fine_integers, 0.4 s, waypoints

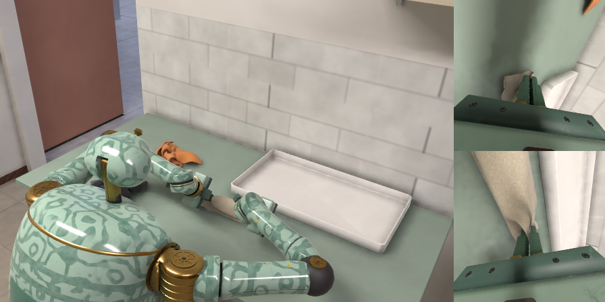R 627 -217 23, 70 1 -71, 71 1 70, 5. L 623 30 23, 71 2 -71, 71 1 71, 4. Base. Camera -439 -750 972, 72 48 -50, 57 -82 2
62722,-21685,2269,17561,17812,7283,489,62300,3014,2331,17503,17793,7463,369,0,0,0

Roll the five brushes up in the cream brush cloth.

62739,-21688,2357,17559,17801,7279,290,62389,2993,2455,17505,17793,7463,267,-23,-1,3
